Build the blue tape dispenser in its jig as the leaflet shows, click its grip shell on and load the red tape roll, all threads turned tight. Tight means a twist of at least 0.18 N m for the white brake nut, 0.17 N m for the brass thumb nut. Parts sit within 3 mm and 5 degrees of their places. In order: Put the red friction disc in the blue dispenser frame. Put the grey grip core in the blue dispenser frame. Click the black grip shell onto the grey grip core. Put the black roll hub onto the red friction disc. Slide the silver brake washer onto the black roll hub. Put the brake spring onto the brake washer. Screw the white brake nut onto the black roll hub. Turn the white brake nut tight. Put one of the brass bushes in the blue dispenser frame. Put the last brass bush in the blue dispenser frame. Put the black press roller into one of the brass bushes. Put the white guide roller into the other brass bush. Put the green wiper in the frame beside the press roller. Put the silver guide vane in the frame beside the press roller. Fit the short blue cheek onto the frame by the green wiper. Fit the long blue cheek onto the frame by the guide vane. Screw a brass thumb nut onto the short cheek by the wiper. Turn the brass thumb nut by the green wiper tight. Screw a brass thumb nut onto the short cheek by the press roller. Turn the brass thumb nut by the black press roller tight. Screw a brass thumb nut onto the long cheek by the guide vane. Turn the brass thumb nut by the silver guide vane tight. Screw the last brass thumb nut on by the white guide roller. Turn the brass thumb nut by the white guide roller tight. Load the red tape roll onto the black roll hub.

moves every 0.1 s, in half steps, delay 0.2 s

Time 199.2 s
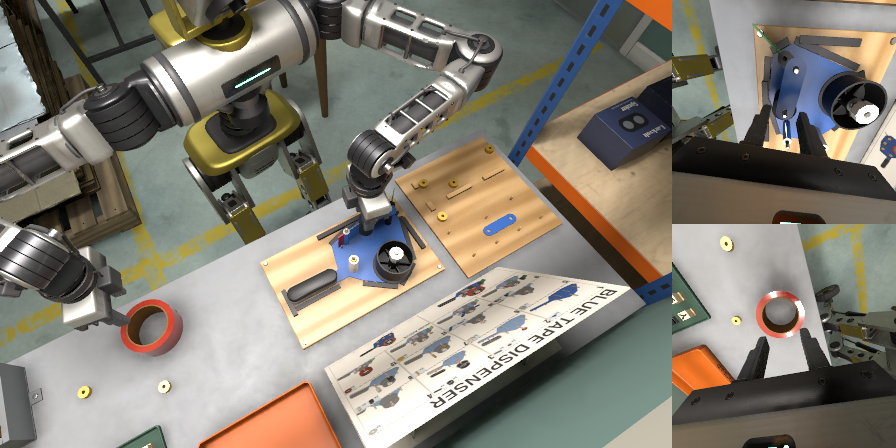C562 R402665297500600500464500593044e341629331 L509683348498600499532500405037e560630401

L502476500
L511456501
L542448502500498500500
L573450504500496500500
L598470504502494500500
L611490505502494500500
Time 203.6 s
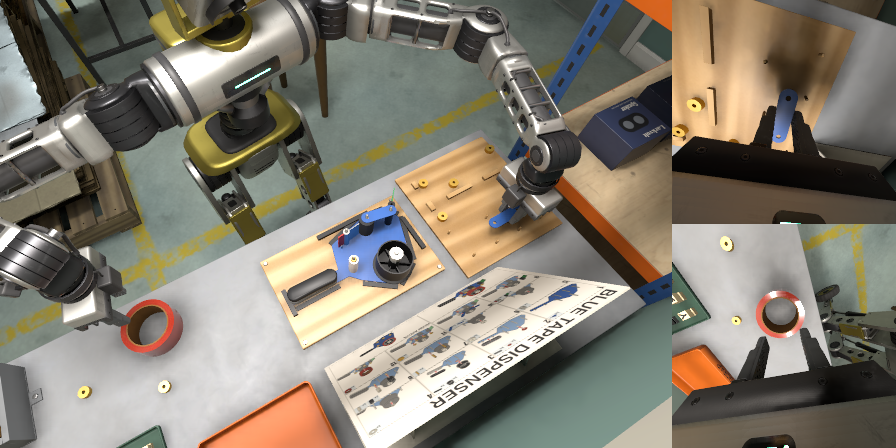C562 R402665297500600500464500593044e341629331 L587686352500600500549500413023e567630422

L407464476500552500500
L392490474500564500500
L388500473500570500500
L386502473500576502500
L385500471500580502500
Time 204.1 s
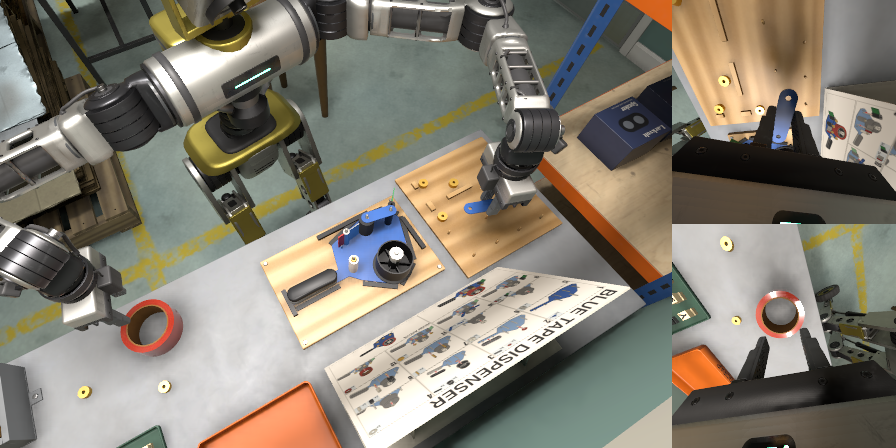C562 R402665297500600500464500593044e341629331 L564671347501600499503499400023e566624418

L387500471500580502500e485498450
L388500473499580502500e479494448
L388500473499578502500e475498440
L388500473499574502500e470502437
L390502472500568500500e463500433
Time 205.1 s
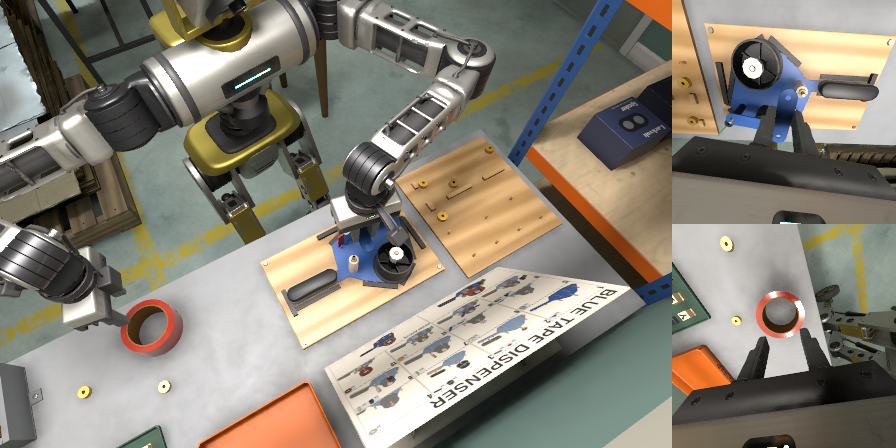C562 R402665297500600500464500593044e341629331 L504672332498600500404498473023e551625387

L498518499
L500512500
L502506500
hold
hold
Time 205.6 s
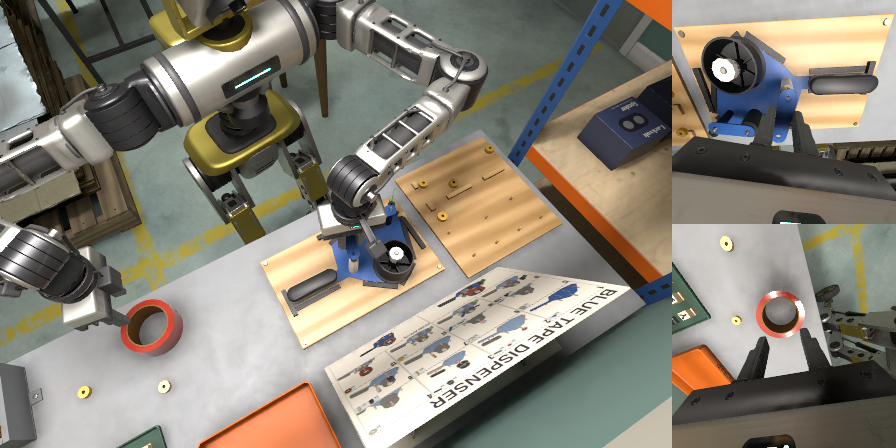C562 R402665297500600500464500593044e341629331 L502677332498600500403498478023e550627386

L500500502
hold
L500500500
hold
L500502500
L500504500
L500506502499500502500
L500508502
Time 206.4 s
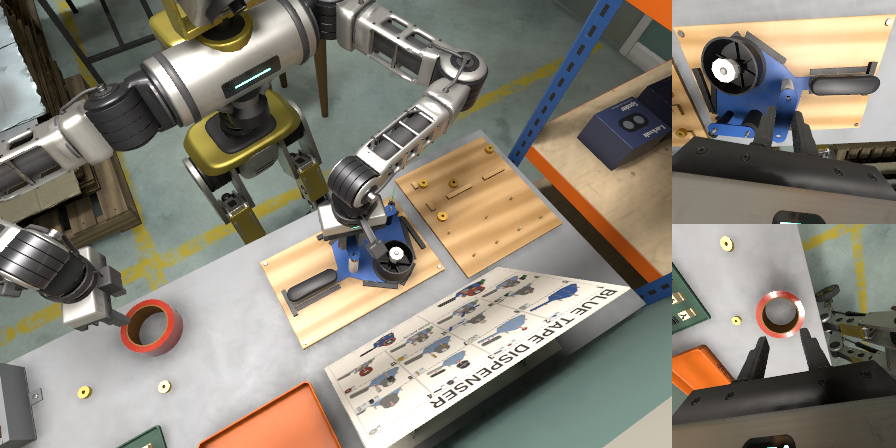C562 R402665297500600500464500593044e341629331 L502678332499600500403498477023e550627386

L500508500500500500500
L498510499
L498508500
L500508500
L502506500
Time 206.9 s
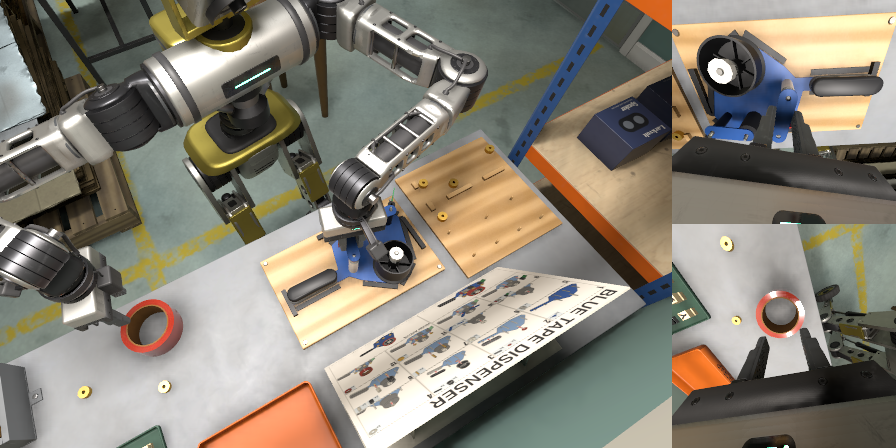C562 R402665297500600500464500593044e341629331 L502680332498600500403498477023e550629387

hold
L500502500
L500506500
L500510500
L500508500
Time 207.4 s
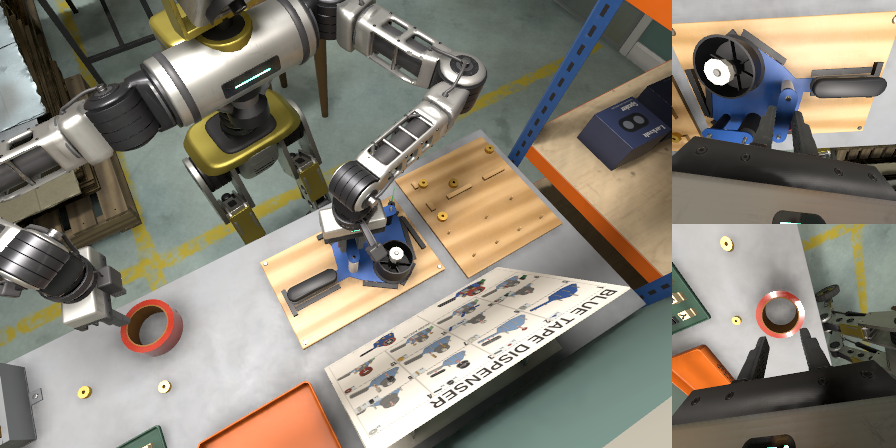C562 R402665297500600500464500593044e341629331 L502682332498600499403498477023e550629387

hold
hold
L498500500500500500510
hold
L500500500
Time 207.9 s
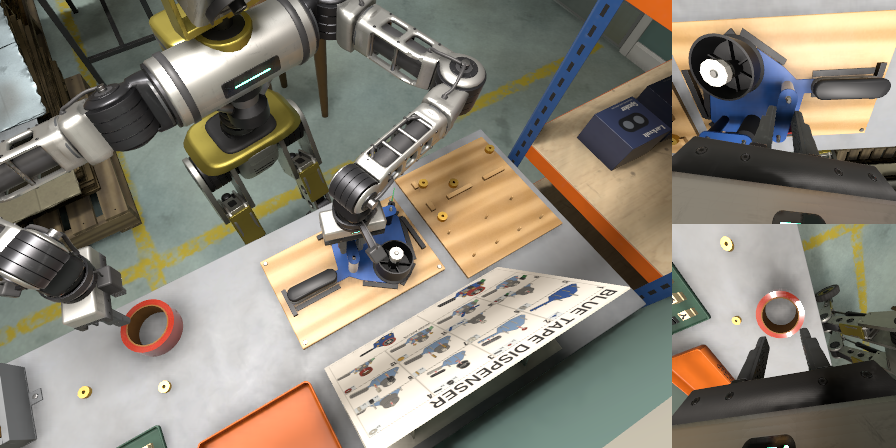C562 R402665297500600500464500593044e341629331 L502683332498600499403498477023e550630387

L502486501
L504464501500498500500
L521448509500472500500
L549446523500436500500
L567462530500414500500e539478550
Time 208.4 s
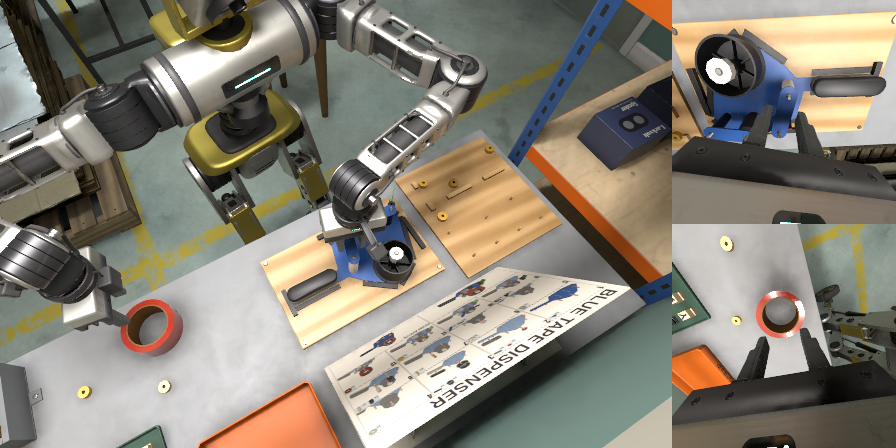C562 R402665297500600500464500593044e341629331 L502679332498600499403498477033e550628387

L570484534502406500500e537484557
L568498532502404500500
L565500529502404500500
L563500529502404500500
L561500528502404500500
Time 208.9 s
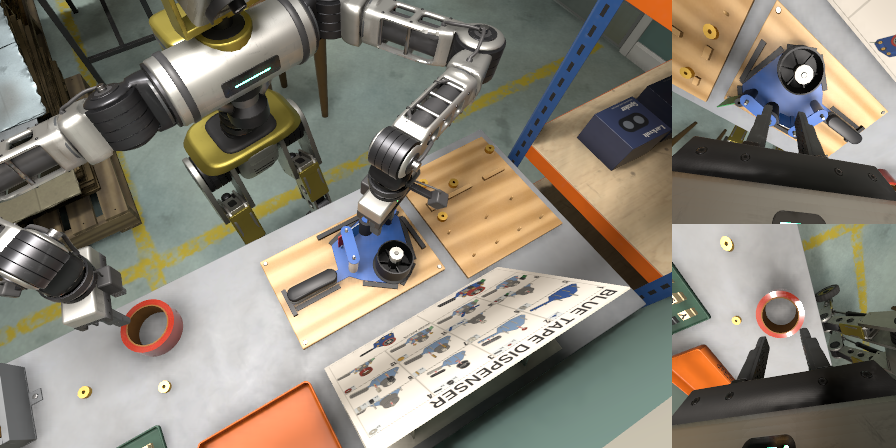C562 R402665297500600500464500593044e341629331 L521671340499600498455498411033e561624403

L561500528502406500500e520498547
L559500529500406500500e514496548
L559502529500404500500e514496546
L561502528502404500500e511498545
L561508528502404500500e511504543
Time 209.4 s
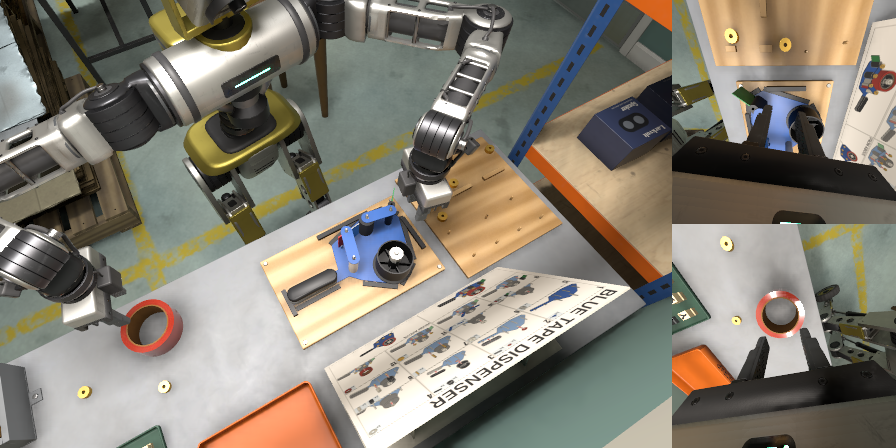C562 R402665297500600500464500593044e341629331 L538671348500600499544499410033e566624417

L559520529500404502500e509508543
L549542523500406502500
L531568515502406500500
L514574507502420500500
L504564501500442500500
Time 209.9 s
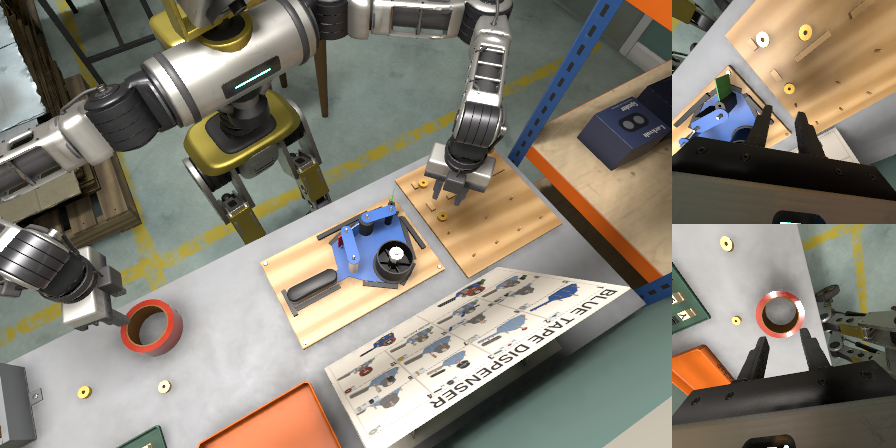C562 R402665297500600500464500593044e341629331 L553678355500600500598500481033e568628426

L500548500500466500500
L498532500
L500518500
L500510500
L500504500
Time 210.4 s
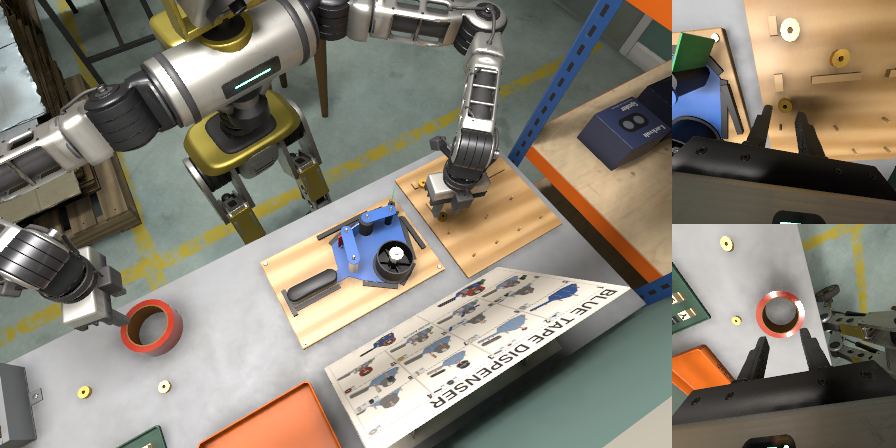C562 R402665297500600500464500593044e341629331 L554692356500600500598500519033e567633427

L500502500
hold
hold
L500502500
L500510502
L499520502
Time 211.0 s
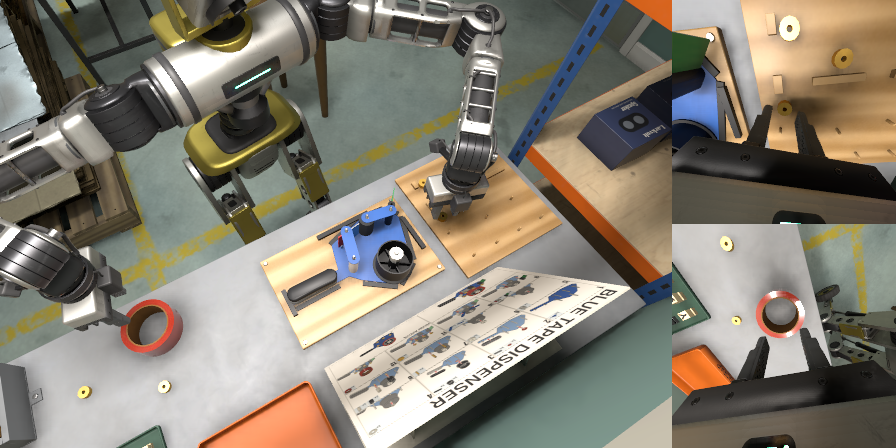C562 R402665297500600500464500593044e341629331 L554693356500600500598500518033e567633427

L499524502
L500522502
hold
L500504500
hold
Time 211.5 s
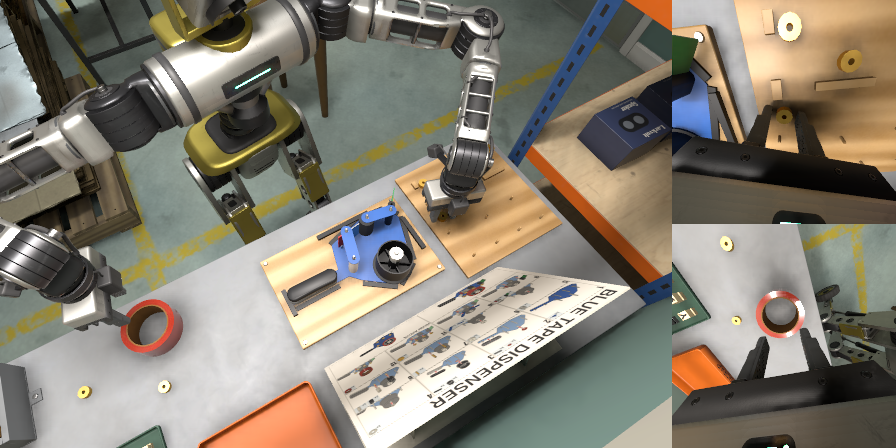C562 R402665297500600500464500593044e341629331 L554698357500600500598500518033e567635427

L500500500
L500500500498498500481
hold
L500500500500500500500
hold
L500496500500500500493
L500476500500500500504e502484501
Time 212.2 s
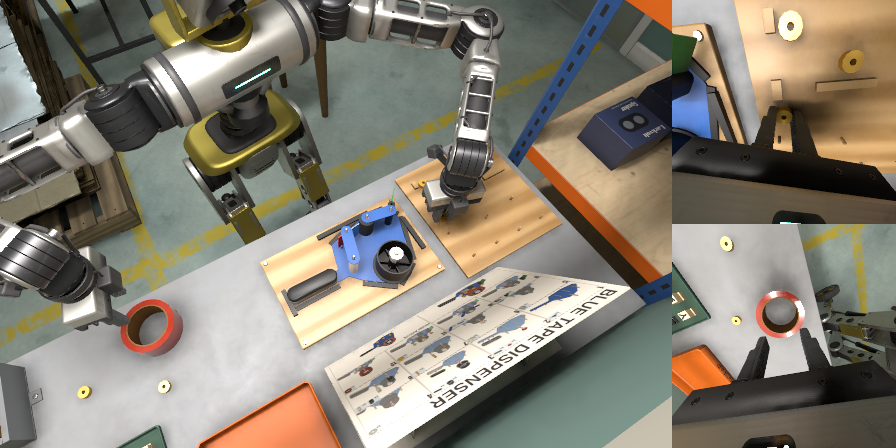C562 R402665297500600500464500593044e341629331 L554698356500600500598500519020e567635427

L500452500e503476503
L500422500e503468503
Re500504500 L496400501500496500500e504460499
L483408498502468500500e502462491
L468428496502438500500
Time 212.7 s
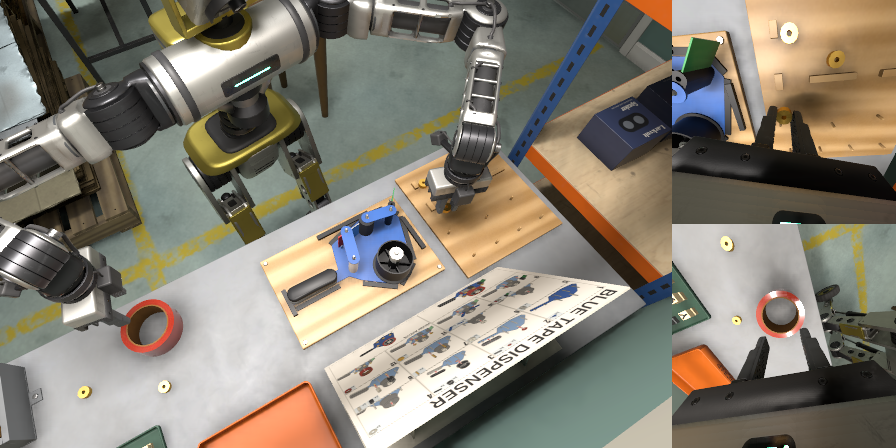C562 R402665297500600500464500593044e341628331 L554685356500600499598500519020e567631428

L457456494502420500500
L451480496500410502500
L451492496500406502500
L453498495500406502500e495496481
L453500495500406502500e494492477
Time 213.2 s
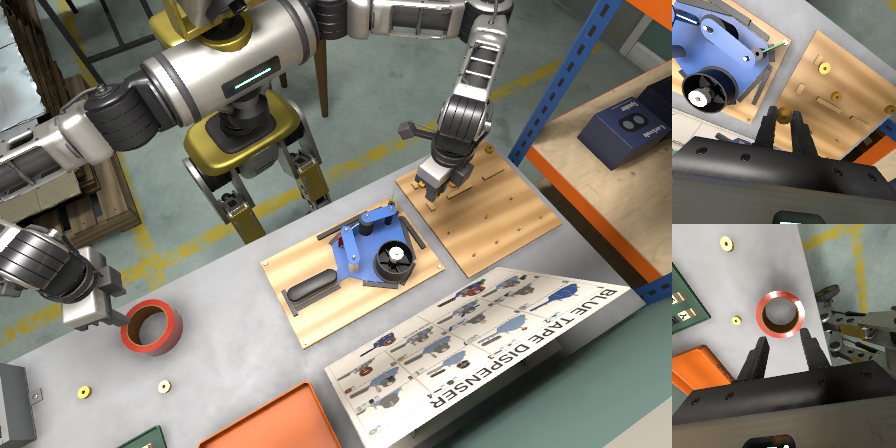C562 R402665297500600500464500593044e341629331 L542671355500600500558500582020e567624422

L451500494500406502500
L449502494500406502500
L449504494500410502500
L453512495500424502500
L464522497500442502500
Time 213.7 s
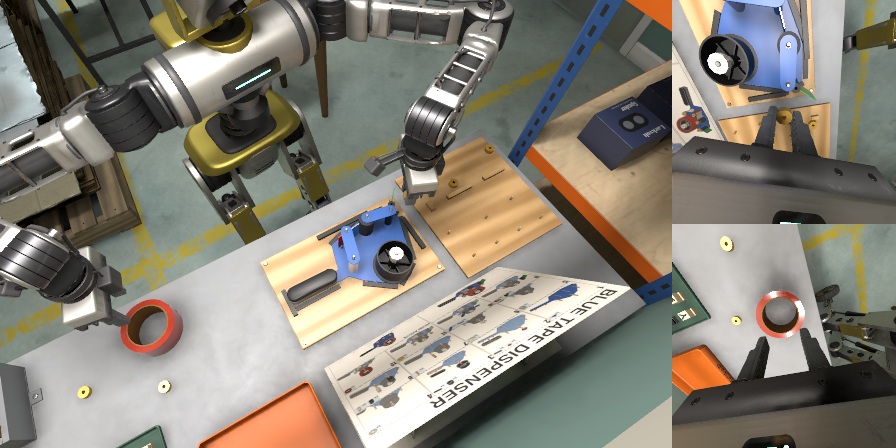C562 R402665297500600500464500593044e341630330 L528671354498600500473500596020e566624416

L481524499500468500500
L494522500
L500516500
L502510500
hold
